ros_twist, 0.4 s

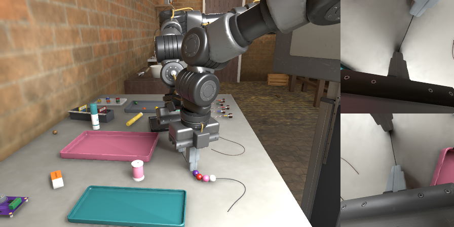R 545 -87 17, 5 32 -95, 99 -14 0, 0. L 559 8 15, -1 -11 -99, -100 2 1, 0. Base. Camera 808 463 331, -37 -87 -33, -92 40 -2

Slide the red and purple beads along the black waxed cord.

right_twist: {linear: {x: 0.001, y: 0.001, z: -0.001}, angular: {x: 0.00, y: 0.00, z: 0.00}}
right_gripper: {position: 0.022}
left_twist: {linear: {x: 0.000, y: 0.001, z: 0.000}, angular: {x: 0.00, y: 0.00, z: 0.00}}
left_gripper: {position: 0.000}
cmd_vel: {linear: {x: 0.000, y: 0.000}, angular: {z: 0.000}}
